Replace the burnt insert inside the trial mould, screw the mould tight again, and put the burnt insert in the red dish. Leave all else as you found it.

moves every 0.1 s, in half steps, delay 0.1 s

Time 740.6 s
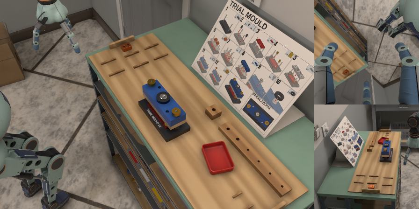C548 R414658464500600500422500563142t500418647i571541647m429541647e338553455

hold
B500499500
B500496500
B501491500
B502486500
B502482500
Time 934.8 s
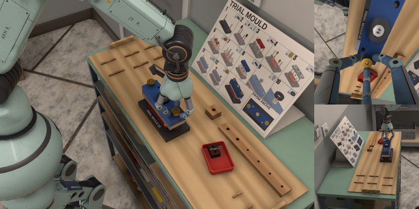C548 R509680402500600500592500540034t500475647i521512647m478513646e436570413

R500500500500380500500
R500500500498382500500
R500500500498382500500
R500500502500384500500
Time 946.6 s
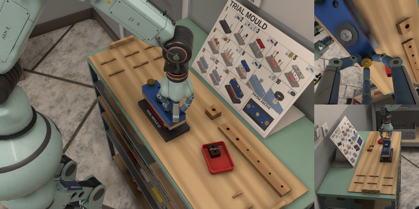C548 R508681402500600500593500464034t500475647i522513647m479512646e436570413

R502500500500382500500
R500500500500382500500
R500500500500380500500
R500500500500382500500
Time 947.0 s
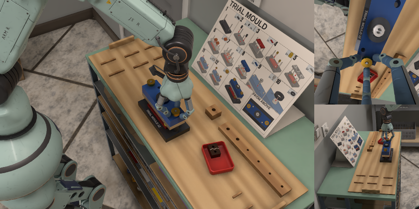C548 R509681402500600500591500541034t500475647i522513647m479512646e437570413

R500500500500384500500
R500500500498382500500
R500500500498382500500
R500500502500382500500
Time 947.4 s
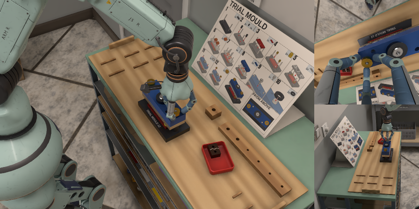C548 R509681402500600500515500599034t500475647i522513647m479512646e436570413

R500500500500382500500
R500500500500382500500
R500500500500382500500
R500500500500388500500t500506500i495497500m504498501
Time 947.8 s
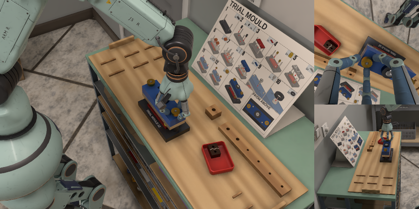C548 R509681402500600500433500574034t500475647i522513647m479512646e437570413

R500500500500430500500
R500500500500474500500t500506500i495497500m504497500
Rt500501500i495497500m505497500
Rt500502499i499499499m502499499
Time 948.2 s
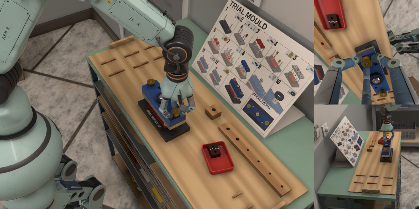C548 R509681402500600500408500539025t500480647i517510647m482510647e437570413

Rt500505498i495497497m506497497
R500500500t500509496i491495495m510495495
Rt500511496i488493494m512493494
R500498500500520500500t500513494i484491491m516491491
R500498500500564500500t500515493i481489489m519489489
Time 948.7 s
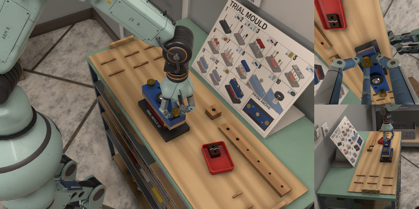C548 R509681402500600500410500544022t500482647i516510646m484510646e437570413

R500498500500598500500
R500498500500610500500
R500498500500610500500
R500498500500612500500
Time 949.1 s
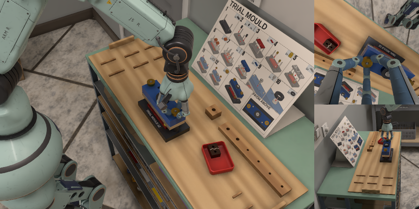C548 R509681402500600500467500594021t500482646i517509646m484509646e437570413

R500498500500612500500
R500498500500610500500
R500498500500608500500
R500498502500610500500
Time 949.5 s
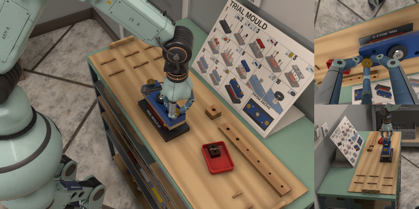C548 R508681402500600500547500588021t500482646i517509646m484509646e437570413

R500498502500612500500
R500498500500612498500
R500498500500610498500
R502498500502612500500
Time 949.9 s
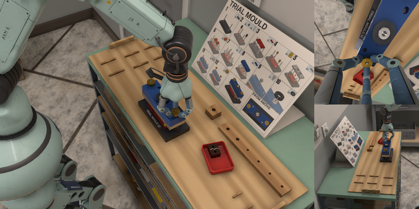C548 R508681402500600499594500534021t500482647i517509646m484509646e436570413

R502498500502612500500
R502498500500612500500
R502498500500612500500
R502498500500610498500
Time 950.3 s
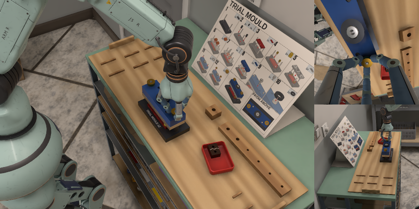C548 R508681402499600500588501452021t500482647i517508646m485509646e437570413

R502498500500610498500t500516492i479491488m516489490
R502498500500610500500
R500498498500610500500t500513494i481498492m511485492
R500498498500610500500t501511495i482502494m508484494
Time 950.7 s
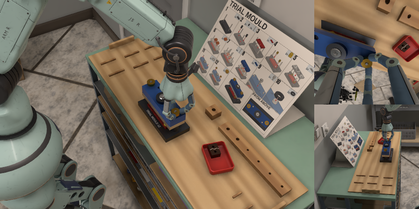C548 R509681403500600500514500401020t500482646i517503645m487514646e437570413

R500498498500610500500t501513494i480503492m509481492
R500498498500612500500t501514493i478503490m511479490
R498498500500598500500t501515493i477503490m511477489
R498500500500472500500t501515493i477505491m510475489
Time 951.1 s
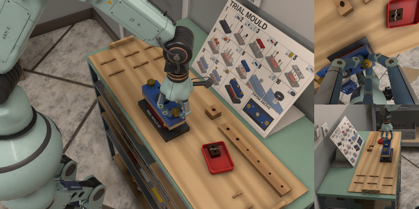C548 R509681402500600500440500420021t500482646i517501645m488516646e437570413

R498500500t501515493i476507491m509473489
hold
hold
Rt501515493i479505491m514476488
R498500500
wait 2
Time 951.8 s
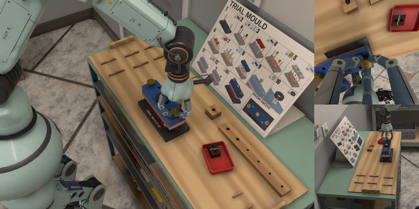C548 R509681402500600500465500406020t500482646i514505645m483513647e437570413

hold
R500500500
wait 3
Rt501513494i483503493m513479489
Rt500505498i494500498m507492497
Rt500499500i501500500m499500500
Rt500497500i502502500m498501500
Rt500496500i503503500m496501500
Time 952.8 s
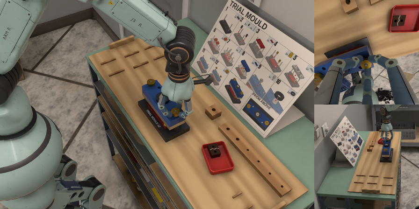C548 R509681402499600500465500406022t500481647i515504646m482514647e437571413

Rt500493499i507507500m494501499
Rt500495500i507507501m495500499
Ri505505501m498499500
Rm500498500
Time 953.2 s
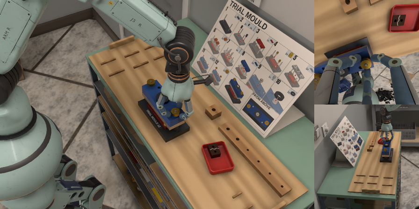C548 R509681402500600500465500406036t500475646i522511646m476515647e437570413

hold
Rm501499500
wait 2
R496482502
R494464501t500494500i505504500m495503500
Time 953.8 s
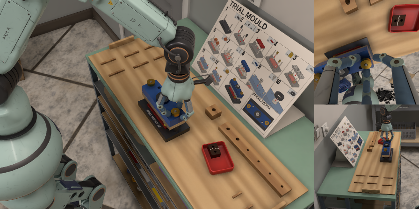C548 R509681402500600500465500406036t500474646i523512646m477513647e436570413

R492458499t500483500i515509500m485508500
R492458495m486508500
R485446491
R475436486
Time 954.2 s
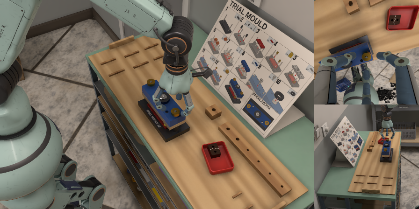C548 R508672402500600500465500406066t500459647i535520647m465520647e431566413

R469430483i501501500
R471434483
R477450486
R485466491
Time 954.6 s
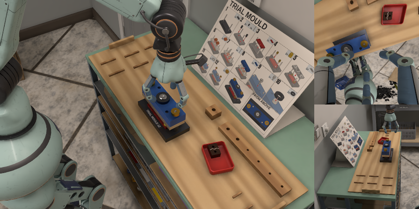C548 R502657398500600500465500406070t500457646i537522646m463521647e421561413

R492482495
hold
hold
hold
